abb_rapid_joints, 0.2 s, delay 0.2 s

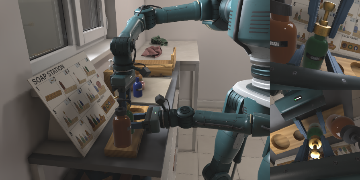R joints 86 23 -100 79 -91 77 -86, 522 -100 968, 0 0 -100, 62 79 0, 31. L joints 13 0 -46 79 116 16 74, 521 -100 906, 86 -50 -12, -50 -86 0, 52. Torso joints 490. Base. Camera 749 650 1315, -31 -88 -35, -94 35 -5
T_ROB_R: MoveAbsJ [85.8,23.2,-100.3,78.8,-91.4,77.4,-85.7], vmax, fine, tool0;
T_ROB_R: g_MoveTo 31.2;
T_ROB_L: MoveAbsJ [12.5,0.0,-46.4,78.6,116.4,15.6,74.0], vmax, fine, tool0;
T_ROB_L: g_MoveTo 52.4;
Set_torso [490.2];
Set_base [0.0,0.0,0.0];

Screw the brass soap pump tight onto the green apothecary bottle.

T_ROB_R: MoveAbsJ [86.2,23.2,-100.9,78.6,-91.2,77.1,-36.1], vmax, fine, tool0;
T_ROB_R: g_MoveTo 0.4;
T_ROB_L: MoveAbsJ [12.1,-0.2,-45.9,78.7,115.7,15.2,74.7], vmax, fine, tool0;
T_ROB_L: g_MoveTo 42.9;
